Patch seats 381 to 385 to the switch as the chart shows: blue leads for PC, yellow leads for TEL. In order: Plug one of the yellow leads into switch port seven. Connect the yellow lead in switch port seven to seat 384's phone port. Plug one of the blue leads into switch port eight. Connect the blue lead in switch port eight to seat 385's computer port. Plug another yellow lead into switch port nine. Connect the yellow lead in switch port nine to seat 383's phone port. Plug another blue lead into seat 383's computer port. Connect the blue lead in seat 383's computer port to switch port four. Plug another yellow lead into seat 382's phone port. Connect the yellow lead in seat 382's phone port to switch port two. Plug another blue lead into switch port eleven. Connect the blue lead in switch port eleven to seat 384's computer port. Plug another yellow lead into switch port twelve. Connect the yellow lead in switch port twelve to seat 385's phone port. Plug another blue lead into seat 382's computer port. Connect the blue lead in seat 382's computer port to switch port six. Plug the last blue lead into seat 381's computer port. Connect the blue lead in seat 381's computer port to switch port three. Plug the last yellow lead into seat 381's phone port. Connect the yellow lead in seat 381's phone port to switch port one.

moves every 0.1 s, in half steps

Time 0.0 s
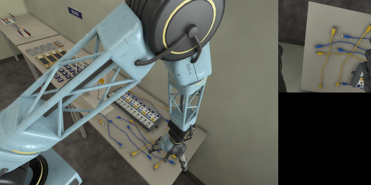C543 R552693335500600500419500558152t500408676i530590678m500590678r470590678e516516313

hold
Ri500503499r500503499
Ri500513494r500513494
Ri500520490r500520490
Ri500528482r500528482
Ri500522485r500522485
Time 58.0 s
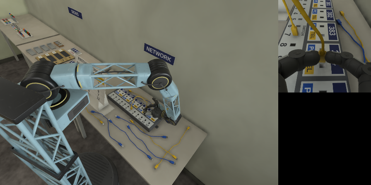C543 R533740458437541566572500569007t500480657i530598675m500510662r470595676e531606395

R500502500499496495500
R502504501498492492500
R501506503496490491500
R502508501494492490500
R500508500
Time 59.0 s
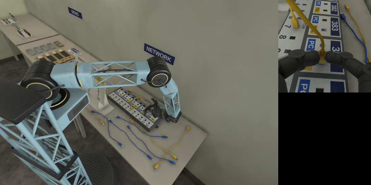C543 R533743459436547560567497574007t500480657i530598675m500510662r470595676e531606399

hold
R499504502
hold
hold
R499506502
R499510502
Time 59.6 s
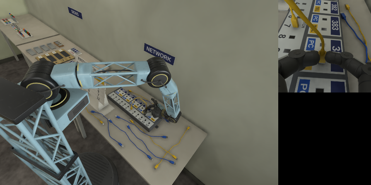C543 R533744459436547560567497574007t500480657i530598675m500510661r470595676e531606399

hold
hold
R498506503
hold
R499506502
R499510502
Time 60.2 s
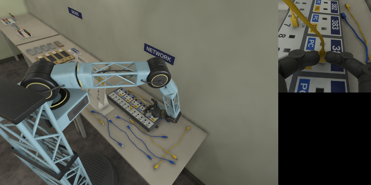C543 R533744459436547560567497574007t500480657i530598675m500510661r470595676e531607399

R498516503
R498518503
R497518505
R494518506
R494520506
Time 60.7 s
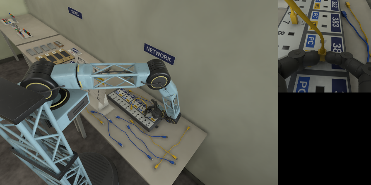C543 R534746458436547561568497574007t500480657i530598675m500510661r470595676e531609399

R493518508
hold
hold
R493506508
R493502508
R494498506
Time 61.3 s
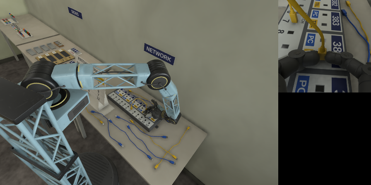C543 R534747458436548560568497574007t500480657i530598675m500510661r470595676e531610399

R494494506
hold
hold
R493500508t500512494m500478486
R494504506t500504498m500492496
R494506506t500499500m500499500
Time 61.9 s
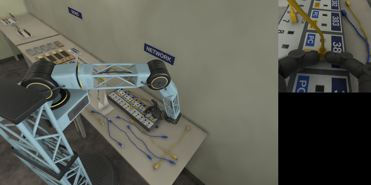C543 R534747458436547561568497574007t500479657i530598675m500510661r470595676e531610399

Rm500501500
Rt500499500
Rm500501500
Rt500497500m500502499
Rt500493501i500509495m500508499r500510495
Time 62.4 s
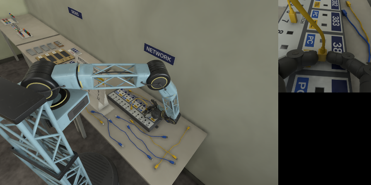C543 R533748459436547561567497574013t500477657i530598675m500513662r470595676e531610399

Rt500492501i500515491m500512498r500519489
Rt500495501i500519487m500509499r500520488
Rt500500501i500516488m500504500r500518488
R501498498t500501500m500501500r500513491
R505492496499500502500i500508494m500502500
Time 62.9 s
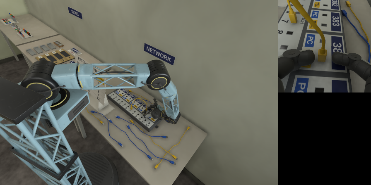C543 R533747459436547561567497574028t500472658i530620661m500523660r470620661e531610399

R512482491r500504496
R525464485496500502500t500501501i500503497m500501500r500502498e500474500
R540448479496500502500t500502501e499466502
R558436480496500502500i500501499
R563426483
